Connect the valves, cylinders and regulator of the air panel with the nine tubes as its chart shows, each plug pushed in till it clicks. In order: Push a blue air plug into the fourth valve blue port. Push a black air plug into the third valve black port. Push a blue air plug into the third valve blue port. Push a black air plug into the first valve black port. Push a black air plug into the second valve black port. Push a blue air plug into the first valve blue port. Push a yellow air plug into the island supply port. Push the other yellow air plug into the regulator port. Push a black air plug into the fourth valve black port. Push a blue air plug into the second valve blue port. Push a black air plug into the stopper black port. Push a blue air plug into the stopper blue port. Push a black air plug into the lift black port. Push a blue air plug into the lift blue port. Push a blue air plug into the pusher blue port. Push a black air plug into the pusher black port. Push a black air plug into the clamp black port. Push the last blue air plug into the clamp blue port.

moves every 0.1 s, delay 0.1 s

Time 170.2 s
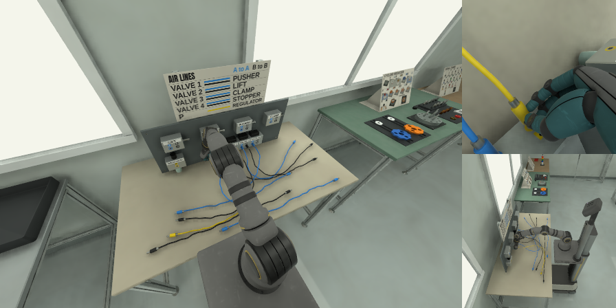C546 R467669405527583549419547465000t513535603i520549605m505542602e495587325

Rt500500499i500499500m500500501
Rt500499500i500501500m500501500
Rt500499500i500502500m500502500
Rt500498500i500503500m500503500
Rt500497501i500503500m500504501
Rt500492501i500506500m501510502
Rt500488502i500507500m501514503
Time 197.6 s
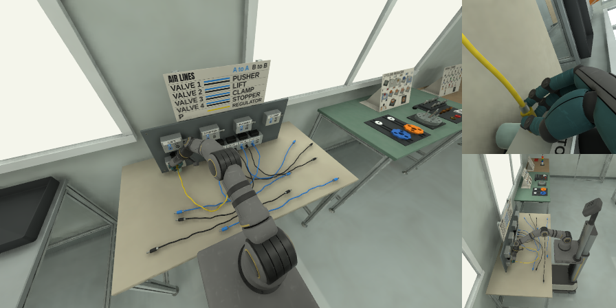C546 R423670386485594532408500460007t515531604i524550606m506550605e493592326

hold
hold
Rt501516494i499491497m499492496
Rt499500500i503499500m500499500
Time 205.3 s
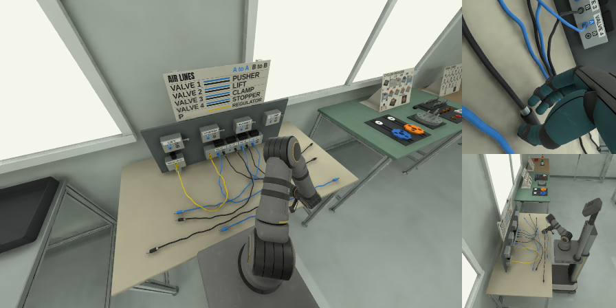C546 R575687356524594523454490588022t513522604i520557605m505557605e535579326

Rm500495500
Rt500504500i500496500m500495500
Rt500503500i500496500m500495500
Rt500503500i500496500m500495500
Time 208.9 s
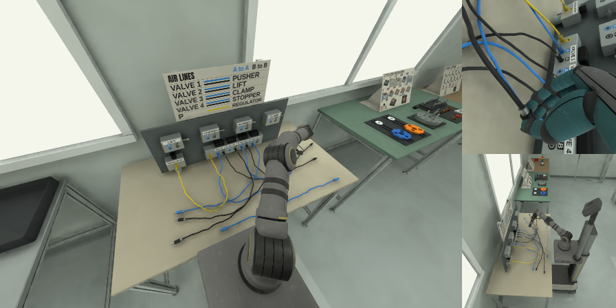C546 R557657403500594534400500498008t513528604i520550605m506549605e537591331

hold
R499500500 B500499500
R498500499 B500498500
R497500499 B500497500
R496499498 B501496500
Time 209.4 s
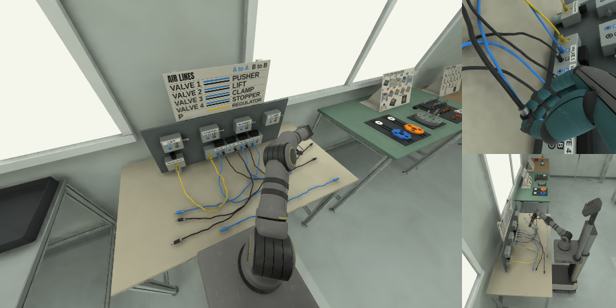C546 R557657403500594534400500498008t513528604i520550605m506549605e537591331

R495499497 B501496500
R494500497 B501495500
R493499496e490495500 B501494500
R492499495t502519493 B501492500
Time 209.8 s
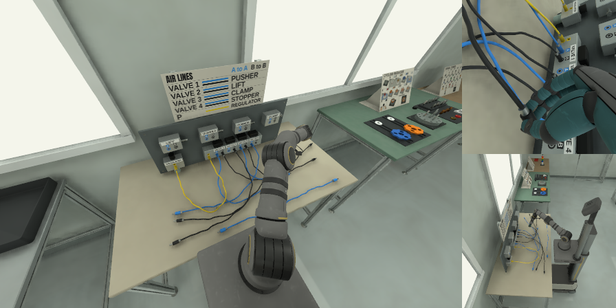C546 R555657402500594535400500498008t512528604i520550605m506549605e535589331

R491500495 B501492500
R490500494 B501491500
R489500493 B501490500
R488499493 B502489500
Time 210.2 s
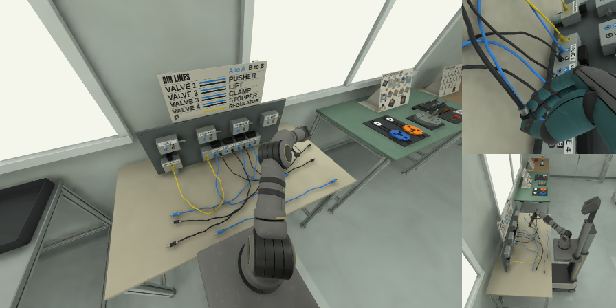C546 R552657400500594535400500498008t513528604i520550605m506549605e532587331

R488500492 B502489500
R486499492 B502488500
R485500491 B501487500
R485499491 B502487500
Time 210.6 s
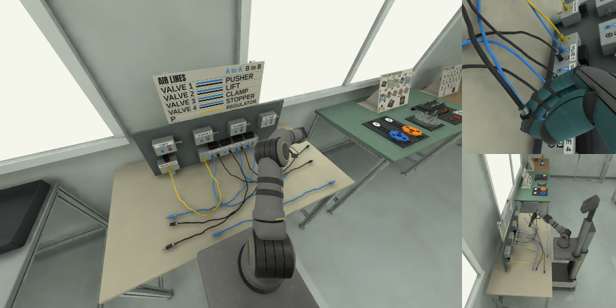C546 R549657398500594535400500498008t513528604i520550605m506549605e528583329

R484500490 B502486500
R483500490 B502486500
R483500490 B502485500
R483499489 B502484500
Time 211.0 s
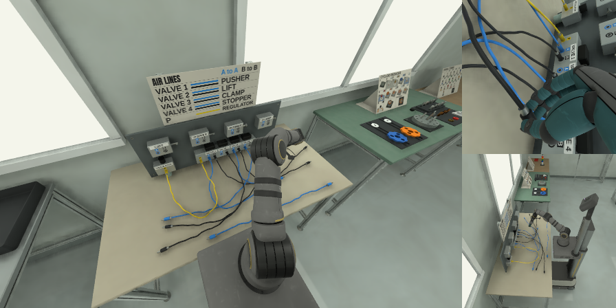C546 R544657395500594535400500498008t513528604i520550605m506549605e524580327

R482500489 B503483500
R482500489 B503483500
R480500488 B503483500
R480499488e485489492 B502483501
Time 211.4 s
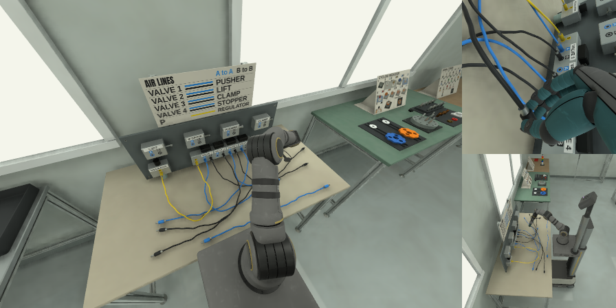C546 R537657391500594535400500498008t513528604i520550605m506549605e520576324

R480499487 B502483501
R480499487 B502482500
R479500487 B503482500
R479500487 B503481500
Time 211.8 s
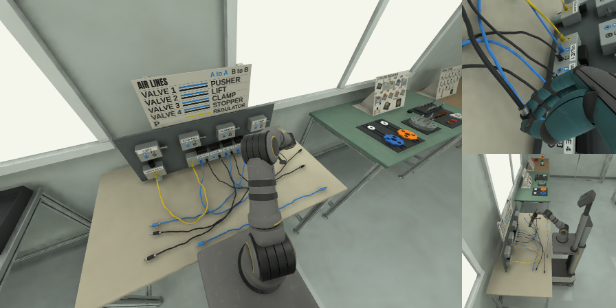C546 R532657387500594535400500498008t513528604i520550605m506549605e517572322

R479500487 B503482500
R479500487 B502481500
R479499487 B503481500
R478500487 B503481500
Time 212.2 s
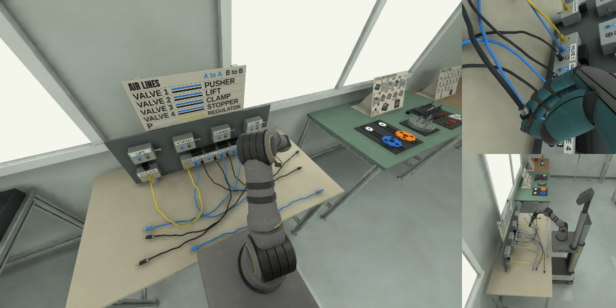C546 R525658383500594535400500498008t513528604i520550605m506549605e514569318

R479500488 B503482500
R478500487 B502482500
R479499487 B502482500
R479499487t503519493 B503482500
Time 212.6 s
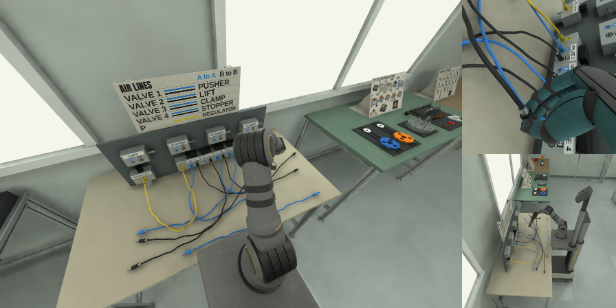C546 R519658380500594535400500498008t513528604i520550605m506549605e512565314

R479500487 B503482500
R479500488 B503482500
R480500488e492493488 B502482500
R481499488 B502483500
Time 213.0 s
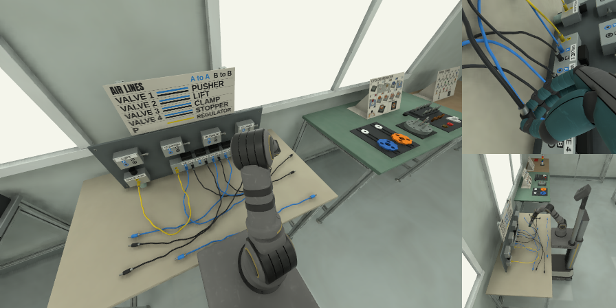C546 R513658376500594535400500498008t514528604i520550605m506549605e510562310

R481500488 B502483500
R481499489 B502484500
R482500489 B502484500
R483499490 B502485500
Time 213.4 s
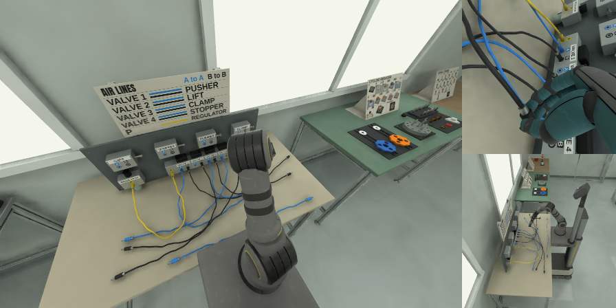C546 R506657372500594535400500498008t514528604i520550605m506549605e508560306

R483500489 B503485500
R484500490 B502486500
R484500491 B502487500
R485500491 B502488501
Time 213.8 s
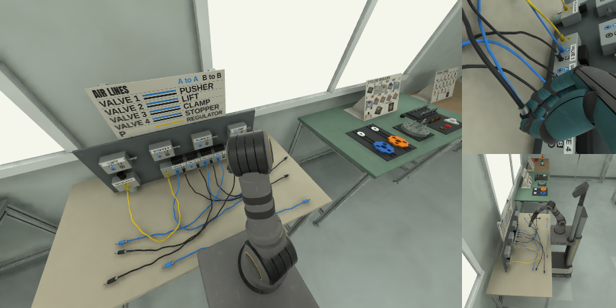C546 R502658369500594534400500498008t514528604i520550605m506549605e508558304

R486499491 B502488501
R487500492 B502488500
R488500492 B501489500
R489500493 B501490500
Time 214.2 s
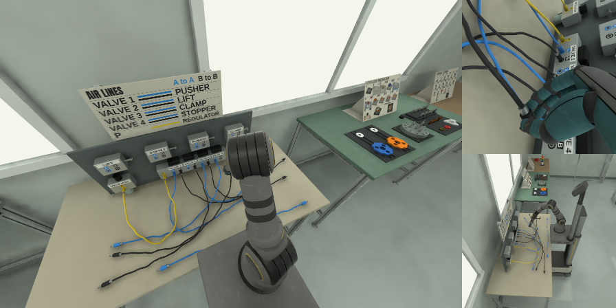C546 R498657367500594535400500498008t514528604i520550605m506549605e508557301

R489500494 B501491500
R490499494 B501492500
R491499496 B501493500
R492499495 B501494500
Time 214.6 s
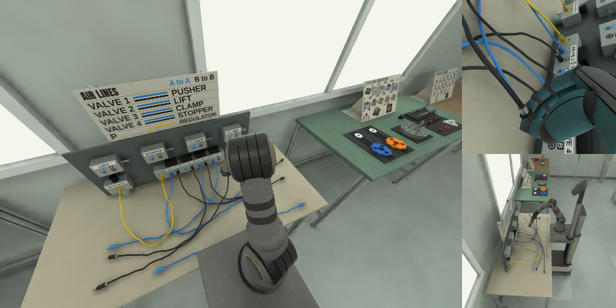C546 R494657365500594535400500498008t514528604i520550605m506549605e508556299

R493500496 B501494500
R494500497 B501495500
R496500498 B501496500
R497500498 B500497500
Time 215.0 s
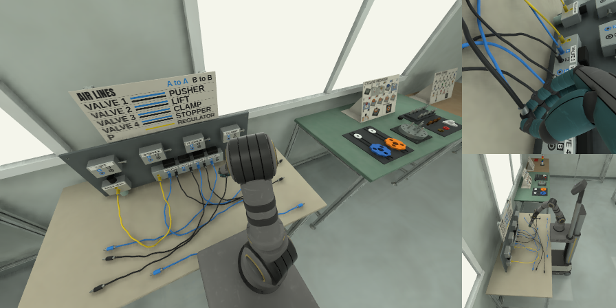C546 R492657364500594534400500498008t514528604i520550605m506549605e508556298

hold
R499499499
hold
Rt501518493i498490496
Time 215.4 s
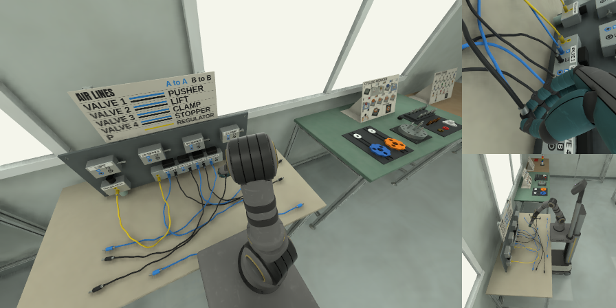C546 R492657363500594535400500498008t514528604i520550605m506549605e508555298

hold
hold
R499500505500498500500
R497500511500495501500
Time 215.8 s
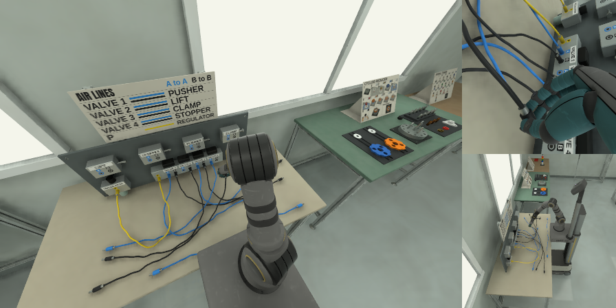C546 R492657363499594535400500498008t514528604i520550605m506549605e508555298

R493499524500489502500
R489500535499484502500
R486501542499479503500
R486505544499477503500
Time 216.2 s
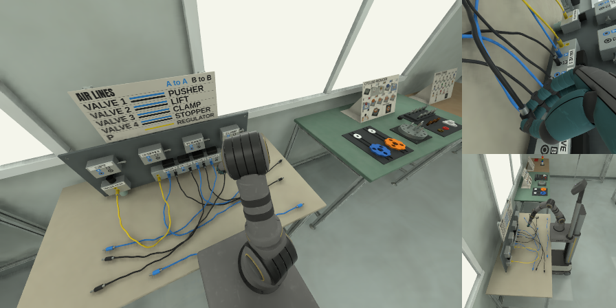C546 R489657372493594534401498484008t514528604i520550605m506549605e505561306

R488513539499479503500
R490520533499482503500
R490524527500488502500
R491524524500493502500
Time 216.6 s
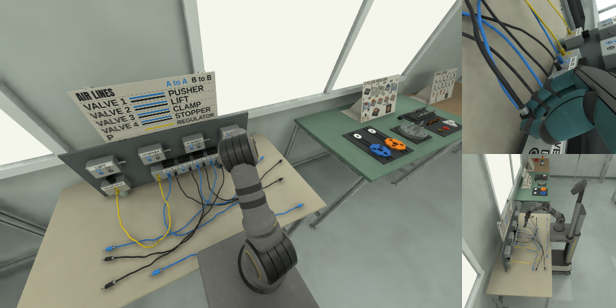C546 R484663383484594530407495464008t514528604i520550605m506548605e503573319

R492520520
R494515515
R496509510
hold
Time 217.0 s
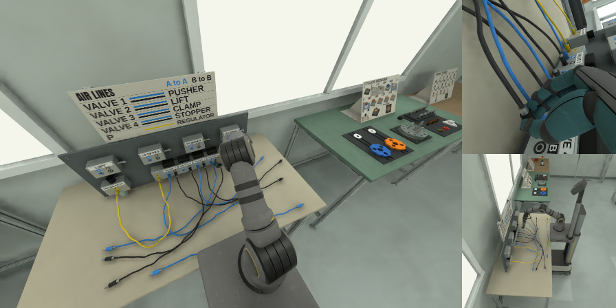C546 R483667388482594529408494462008t514528604i520550605m506548605e503579324

hold
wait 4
R501499500
R502499500
hold
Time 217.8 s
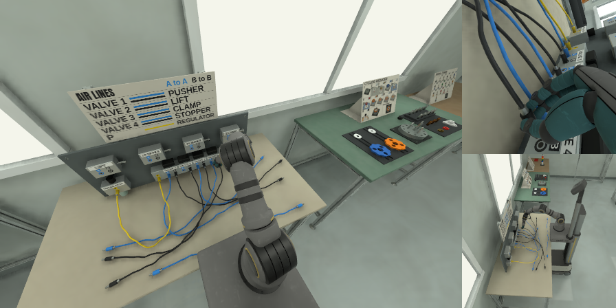C546 R483668388482594530408494462008t514528604i520550605m506548605e503580324

hold
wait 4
R499501502500498499500
R498502504499497499500
R496504507498495499500
